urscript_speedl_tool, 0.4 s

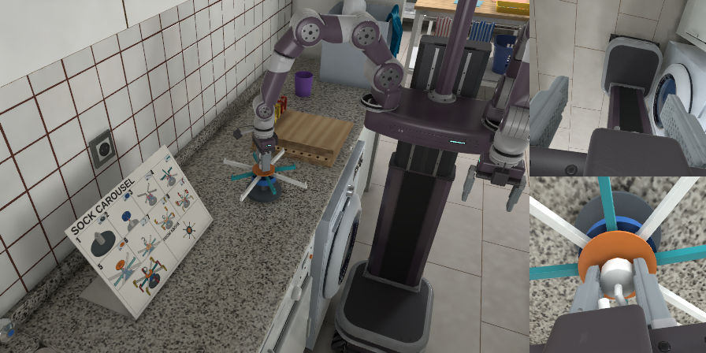R -1 850 1220, 0 100 0, 35 0 -94, 32. L 567 691 838, 0 100 0, -92 0 39, 94. Base. Camera 971, 0 59 80, 100 0 0

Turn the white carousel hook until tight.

speedl(in_tool([0.000, -0.001, -0.002, 0.00, 0.00, 0.01]), a=5) # right
rq_move(116) # right
speedl(in_tool([0.000, 0.000, 0.000, 0.00, 0.00, 0.00]), a=5) # left
rq_move(0) # left
set_base([0.000, 0.000, 0.000])
